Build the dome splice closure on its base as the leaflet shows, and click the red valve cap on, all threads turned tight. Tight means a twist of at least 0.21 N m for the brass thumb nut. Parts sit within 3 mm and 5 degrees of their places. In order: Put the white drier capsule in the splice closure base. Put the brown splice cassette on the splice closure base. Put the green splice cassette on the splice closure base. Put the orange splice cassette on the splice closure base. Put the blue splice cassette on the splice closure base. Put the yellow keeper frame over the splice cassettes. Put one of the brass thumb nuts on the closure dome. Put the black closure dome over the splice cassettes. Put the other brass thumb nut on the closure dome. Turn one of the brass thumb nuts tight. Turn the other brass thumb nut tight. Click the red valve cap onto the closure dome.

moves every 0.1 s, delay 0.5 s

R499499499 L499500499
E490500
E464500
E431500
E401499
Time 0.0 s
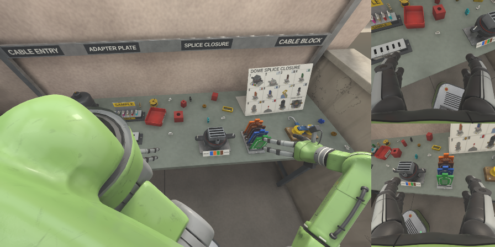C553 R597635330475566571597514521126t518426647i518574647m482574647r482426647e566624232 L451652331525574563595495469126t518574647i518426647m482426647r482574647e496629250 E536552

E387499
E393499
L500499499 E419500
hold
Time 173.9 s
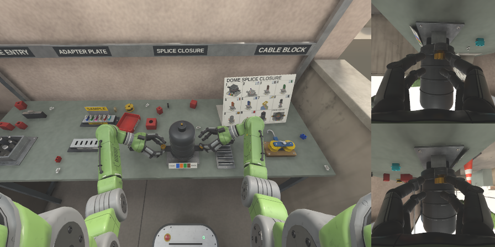C553 R521673353415553498502499400043t519476646i518535648m482523647r482476647e558632279 L472672344584554502498499600040t520533648i518477646m482476646r482523647e443633269 E500552

R485498519t500502500i500501500 L517500475i500502500
R470499504 L531499493
R475498489t500498500 L526500514
R491498480i500491499 L511502526t498489498
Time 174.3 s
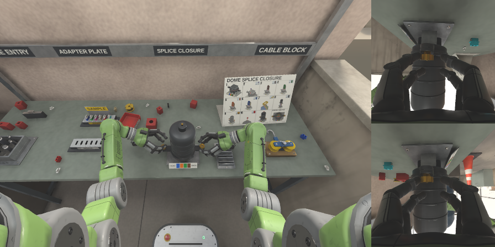C553 R524673345415552499501500400036t519470648i518522647m482523647r482476647e558634271 L470673351585553501499501600036t518522646i518470648m482476646r482523647e440630277 E500552

R516500483i500495499 L486499522t499493498
R531500494i500498500 L470499506t500499500
R525500509t500505499 L475499487i500509498
R506500519i500501500 L492499475i500509498
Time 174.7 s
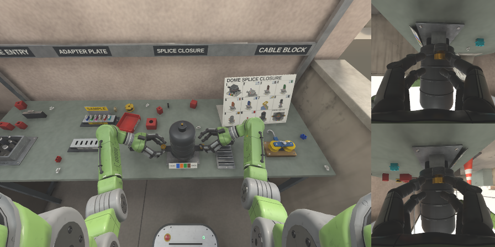C553 R521673352415553498502499400038t519478647i518531648m482523647r482476647e558632278 L473672344584554502497499600040t520533648i518477646m482476646r482523647e443633269 E500552

R484499515t500501500 L516500479t500501500i500502499
R470499503 L530499494
R473498489i500498501 L525499509i500499500
R482497480 L509501517t499493499
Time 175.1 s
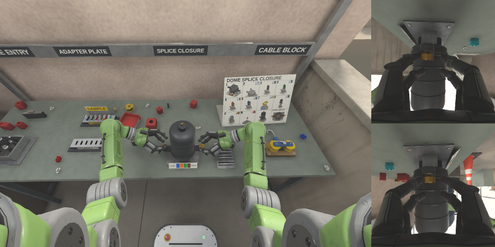C553 R525673347415552499501500400033t518474647i518523647m482523647r482476647e559634273 L470673351585553501499501600036t518522646i518470648m482476646r482523647e440630278 E500552

R509499483i500495500 L482499515
R528500495 L468500504t500499500
R526501510 L475499489r500501500
R510500519t500504499 L495499479
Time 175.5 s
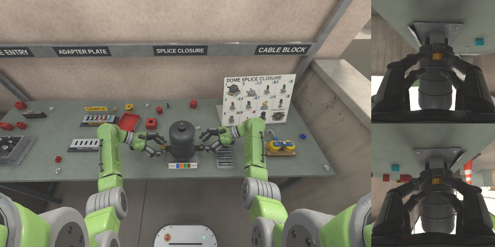C553 R523673352416554497502499400033t518477647i518526645m482523647r482476647e558632278 L473672345584553502498500600036t519529647i518477646m482476646r482523647e442632270 E500552

R486498515t500501500 L518499482
R470499502 L531499495
R472498488 L525499510
R487498480 L509502517t499493499
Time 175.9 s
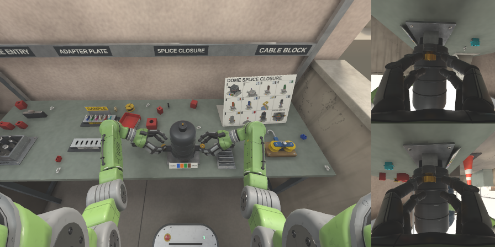C553 R525673347415553499501500400034t518474648i518523647m482523647r482476647e559634273 L470673350585552501499500600033t518523647i518474647m482476646r482523647e441630276 E500552

R513500483i500495499 L484500515
R530500495i500499500 L469499503
R526500510 L476498489
R509500519t500503499 L494499479
